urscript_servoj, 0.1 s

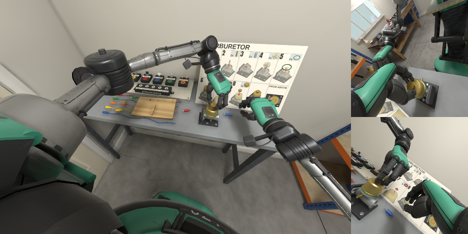R joints 15 44 -31 125 3 -33 40, 523 -97 105, 61 27 -75, 68 32 67, 8, tips 15 35 124, 21 58 125, 4 58 125, -12 59 122, -28 61 110. L joints 89 21 -86 62 122 -85 -85, 511 21 107, -1 -1 -100, 56 83 -1, 22, tips 15 -28 124, 25 -64 125, 7 -66 126, -10 -43 56, -22 -42 51. Torso joints 277. Base. Head 21 45. Camera 114 29 466, 59 26 -77, 36 -93 -3
servoj([0.2693, 0.7753, -0.5368, 2.1750, 0.0599, -0.5678, 0.7020]) # right
rq_move(235) # right
set_thumb([0.015, 0.035, 0.124]) # right
set_index([0.021, 0.058, 0.125]) # right
set_middle([0.004, 0.058, 0.125]) # right
set_ring([-0.012, 0.059, 0.122]) # right
set_little([-0.028, 0.061, 0.110]) # right
servoj([1.5599, 0.3598, -1.5047, 1.0878, 2.1269, -1.4830, -1.4796]) # left
rq_move(196) # left
set_thumb([0.015, -0.028, 0.124]) # left
set_index([0.025, -0.064, 0.125]) # left
set_middle([0.007, -0.066, 0.126]) # left
set_ring([-0.010, -0.043, 0.056]) # left
set_little([-0.022, -0.042, 0.051]) # left
set_torso([0.277])
set_base([0.000, 0.000, 0.0000])
set_head([0.3749, 0.7903])

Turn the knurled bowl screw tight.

servoj([0.2665, 0.7745, -0.5368, 2.1725, 0.0575, -0.5647, 0.7026]) # right
rq_move(234) # right
set_thumb([0.015, 0.036, 0.125]) # right
servoj([1.5786, 0.5695, -1.5560, 1.4211, 2.0263, -1.1017, -0.9604]) # left
rq_move(182) # left
set_thumb([0.016, -0.025, 0.124]) # left
set_index([0.025, -0.068, 0.125]) # left
set_middle([0.007, -0.069, 0.125]) # left
set_ring([-0.010, -0.044, 0.055]) # left
set_little([-0.021, -0.041, 0.052]) # left
set_torso([0.278])
set_base([0.000, 0.000, -0.0004])
